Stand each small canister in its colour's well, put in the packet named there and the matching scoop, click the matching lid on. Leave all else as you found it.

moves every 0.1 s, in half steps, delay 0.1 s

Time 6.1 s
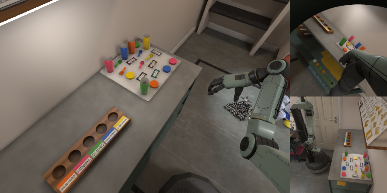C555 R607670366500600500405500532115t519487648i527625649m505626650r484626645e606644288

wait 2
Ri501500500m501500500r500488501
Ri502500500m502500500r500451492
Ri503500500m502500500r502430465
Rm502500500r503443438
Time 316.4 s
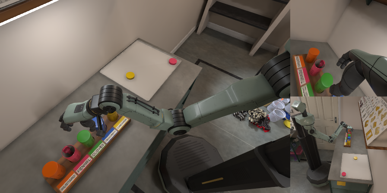C555 R436656314486599499401486506071t519511649i531601650m508601650r486549580e539659322

R579510602505496504500
R579512602504496501500
R579512602504496501500
R579514602504496501500
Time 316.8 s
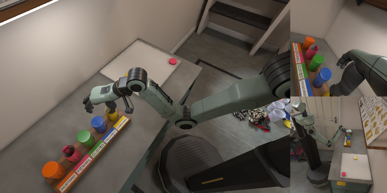C555 R453658336482598501402482502071t519511649i531601650m508601650r486549580e552669333

R579516602506496499500
R579516602506496499500
R578516601506496499500
R578516601505496496500
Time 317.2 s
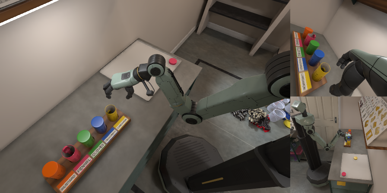C555 R471661359480598504402480498071t519511649i531601650m508601650r486549580e565675343

R578516601506496495500
R578518601506498495500
R577518602505498494500
R578518603505496494500
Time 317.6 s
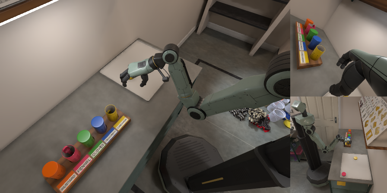C555 R488664381482598508402482495071t519511649i531601650m508601650r487549580e574678350

R577520602503496492500
R576522599501496491500
R576520599503498490500
R578520601503498490500
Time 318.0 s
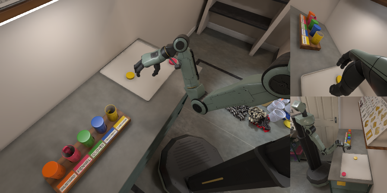C555 R503668400485598509401486492071t519511649i531601650m508601650r486549580e581677359

R576522599501496491500
R575526601499496492500
R573528600497496490500
R575530598497496490500
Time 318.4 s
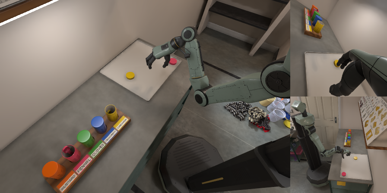C555 R523674425491599509401493488071t519511649i531601650m508601650r486549580e586674370

R575532598496498492500
R573534597496498492500
R572536594495496494500
R567536588495496494500
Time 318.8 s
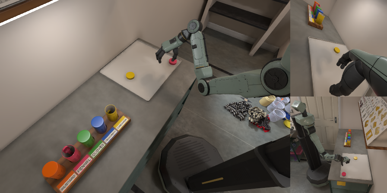C555 R540681447497600504401497485071t519511649i531601650m508601650r486549580e591668383

R560532581496498495500
R544522559498498496500
R526514536
R511506515
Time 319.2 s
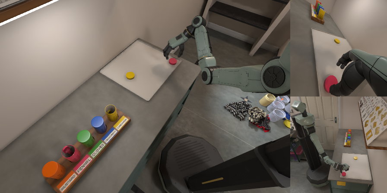C555 R553688464500600499402499482071t519511649i531601650m508601650r487549580e596660395

R502502504
hold
hold
hold
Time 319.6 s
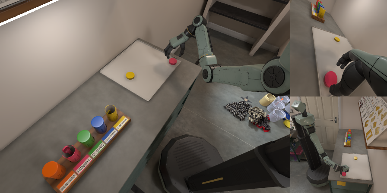C555 R555689466500600500402500482071t519511649i531601650m508601650r487549580e597658396

hold
R498500499
hold
R498500499
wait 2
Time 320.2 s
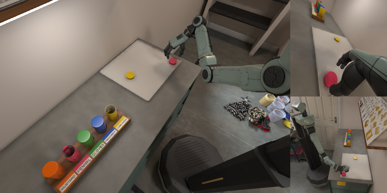C555 R554689466500600500402500482071t519511649i531601650m508601650r486549580e596659396

hold
R503508500
R503520500
R503532500
R502538501
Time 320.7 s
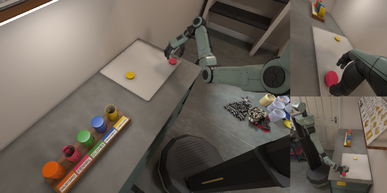C555 R555691466500600500402500482071t519511649i531601650m508601650r487549580e597659395

R502538501
R502532501
R500520500
R501512498
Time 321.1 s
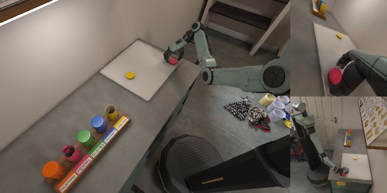C555 R555699466500600500402500482071t519511649i531601650m508601650r486549580e597661394

hold
hold
hold
Rt500503500i500496500m500496500
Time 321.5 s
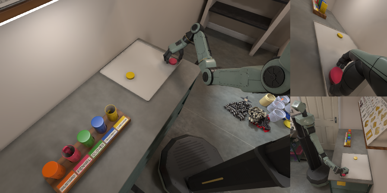C555 R555701466500600500402500482071t519511649i531601650m508601650r486549580e597661393

Rt500505500i500495500m500495500
Ri500495500m500495500
Rt500504500i500495500m500495500
Rt500504500i500495500m500495500
Rt500504500i500495500m500494500
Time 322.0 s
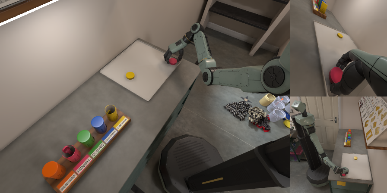C555 R555701466500600500402500482060t519516649i531595650m508595650r486549580e597661393

Rt500499500i500495500m500494500
Rt501507499i500497500m500496499
Rt502526495i499490498m500490496r500500497
Rt504543489i498483496m499483494r500500496
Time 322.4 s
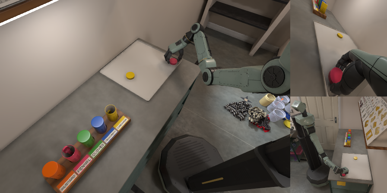C555 R555701466500600500402500482055t519516649i531591650m508590650r487549580e597661393

R497492498500502500500t504546487i498479495m499480493
R495478494t504546486i498476495m499477493r500500497
R484460478499502502500r500500497
R463444456500506503500r500500497
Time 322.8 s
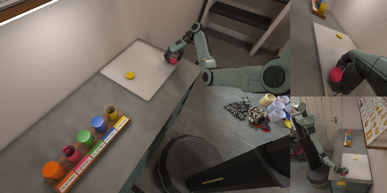C555 R554699465500600500401500483052t520520649i531591650m507590649r487549575e597661393

R445440433500510503500r500501497
R432444416498514503500
R425450409498514503500r500501497
R423456405498514503500
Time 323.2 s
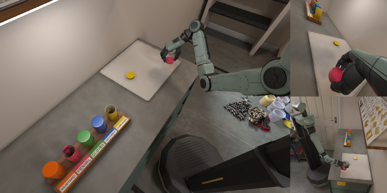C555 R543686452498600501400498491051t520519649i531590650m507589650r486549571e593667385

R422462404498514503500t503546486r500501497
R420466403498514506500
R420468403498514506500
R419470400499514504500
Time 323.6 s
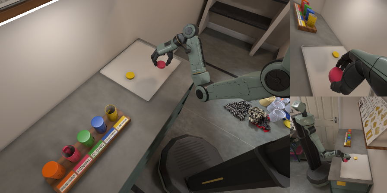C555 R526677431496600501400496502051t519519649i531590650m507589650r486551568e587673373

R419474400499514504500
R420474403499514504500
R420476403499514504500
R419478400499512504500
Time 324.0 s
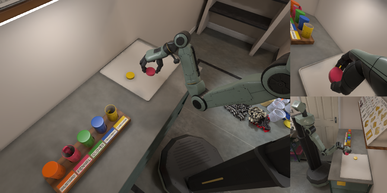C555 R508671409493600502401493514051t519519649i531590650m507589650r486551568e580676361

R419478400499512504500
R421478401499514504500
R421480401499514504500
R419480400501514506500
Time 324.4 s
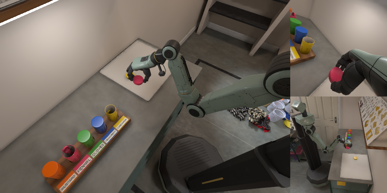C555 R490666386491600503403491524051t519519649i531590650m507589650r486551568e571677351

R418480401501514506500
R419482400502512504500
R419484400502512504500
R419484400501514506500
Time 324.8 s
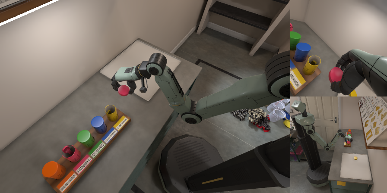C555 R471662364489599505407488535051t519519649i531590650m507589650r486551568e561674340

R419486400499514504500
R418488399500514503500
R418492399502514504500
R419496400501512506500
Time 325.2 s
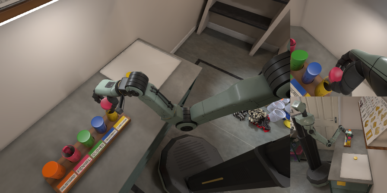C555 R453659342488599507412486545051t519519649i531590650m507589650r486551568e549668328

R419500400501512506500
R419502400502514504500
R422506404502514504500
R428508411502512504500
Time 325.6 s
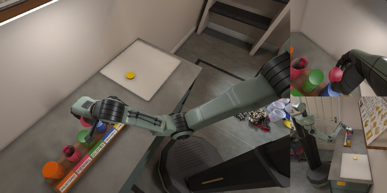C555 R435658319486599509417484554051t519519649i531590650m507589650r486551568e538658314

R443508432502508504500
R463504456
R481504479
R492502494499500502500
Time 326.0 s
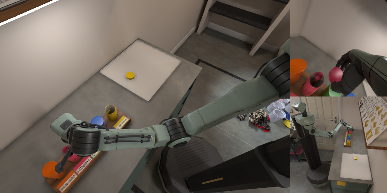C555 R422660304486598512422481559051t519519649i531590650m507589650r486551568e531647304

hold
R500500503499500502500
hold
hold
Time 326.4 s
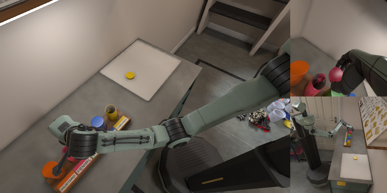C555 R421660303485598512422481559051t519519649i531590650m507589650r486551568e530647304

hold
hold
R502500501
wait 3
R498502496496500495500i497476494m501479493r500501499
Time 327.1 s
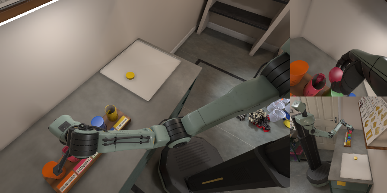C555 R421660303485598512422481559051t519519649i531590650m507589650r486551568e531647304

R494504491493500490500
R491506486489500485500
R486508482485500479500
R485510479484500478500
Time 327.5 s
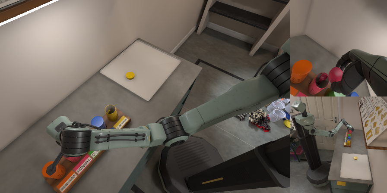C555 R420662300494600505421492560051t519519649i531590650m509590650r486552567e527643304

R485508479484500478500
R487508481484500478500
R488510482485500479500
R492516487489498487500
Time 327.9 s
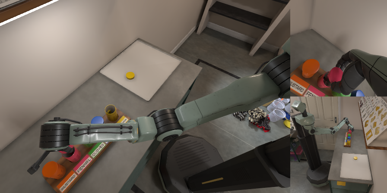C555 R417664295512599493421513560051t519519649i531590650m509590650r486552567e519629304

R495518494493500493500
R500520497
R501516498499500502500
R503516500
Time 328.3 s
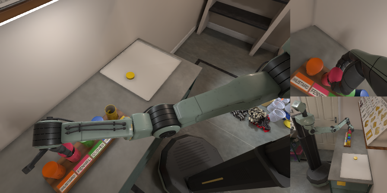C555 R417668293517598489422520559051t519519649i531590650m509590650r486552567e515622305

R503512500
R505506496
R509504494
R512502494502500501500
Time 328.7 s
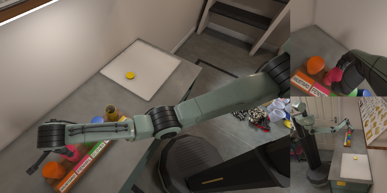C555 R418670293516598489422520559051t519519649i531590650m509590650r486552567e516625305

R511502495504500505500
R507502493508500513500
R506506495512500518500
R505506496512500518500
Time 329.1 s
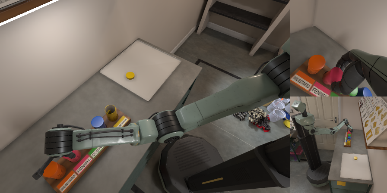C555 R419671292509599493421512560051t519519649i531590650m509590650r486552567e520631303

R503508500509500514500
R499512502
R496516502503500502500
R498520503502500501500
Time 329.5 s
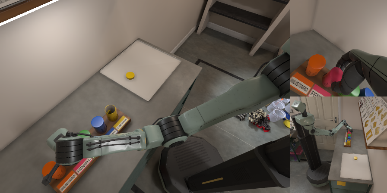C555 R419673292501600499420502560051t519519649i531590650m509590650r486552567e525638302

R500524500
R502532501t506546485
R502536501
R500526500i498477495m499478493
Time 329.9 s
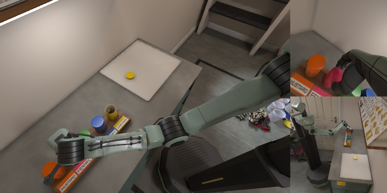C555 R419674292499600499420500560051t518519648i531590650m509590650r486552567e525639302

R502514501
R502504501
R503496500
R501494498
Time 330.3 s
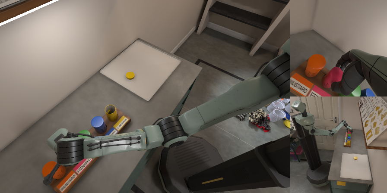C555 R419674292500600499420501560051t519519648i531590650m508590650r486552567e525639302

hold
hold
R502498501
hold
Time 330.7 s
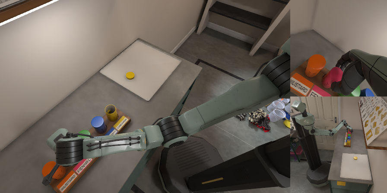C555 R419674292500600499420501560051t519519648i531590650m508590650r486552567e525639302

hold
Rt503535492i498482497m499483495
Rt501512498i499494499m500494498
Rt500499500i500501500m501500500
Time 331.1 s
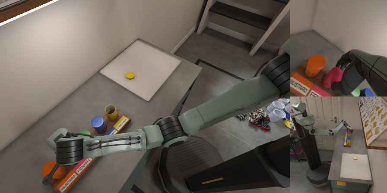C555 R419674292500600499420501560052t519519648i531590650m508590650r486552567e525639302

Rm500501500
Ri500501500
Rt500501500i500501500m500501500
Rt500498500i500503500m500503500
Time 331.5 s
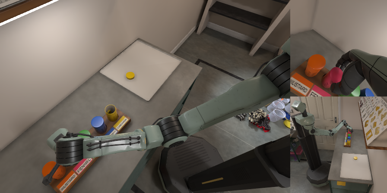C555 R419674292501600499420501560056t519516649i532592650m508592650r486552567e525639302

Rt500495500i500507500m500507500r500499504
Rt501494500i499508500m500508500r500498506
R500500500t501497500i499504500m500505500r500499507
Rt501500500m500501500r500499507
